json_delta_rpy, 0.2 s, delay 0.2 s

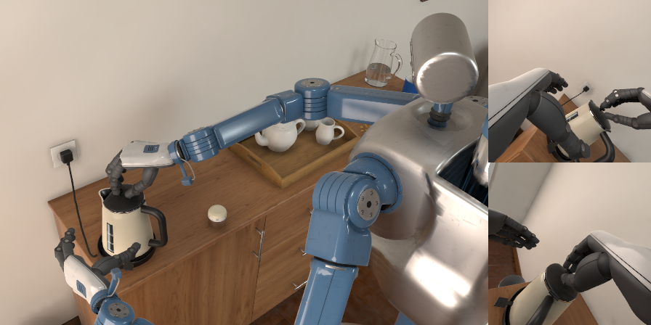R 645 526 1054, 28 32 -91, 60 68 42, 13, tips 22 49 177, 30 83 178, 6 83 176, -18 84 173, -39 87 155. L 553 644 1001, 64 -75 -17, -76 -65 -1, 136, tips 22 25 170, 29 -157 172, 5 -159 173, -18 -158 168, -40 -155 141. Camera -335 979 2039, 57 -53 -64, -64 -77 7

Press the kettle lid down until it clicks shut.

{"right": {"position": {"x": 1.6, "y": 0.4, "z": -2.4}, "grip": 0.10, "middle": {"middle_x": 0.1, "middle_y": 0.0, "middle_z": 1.2}}, "left": {"position": {"x": 0.2, "y": 0.3, "z": -0.4}}}
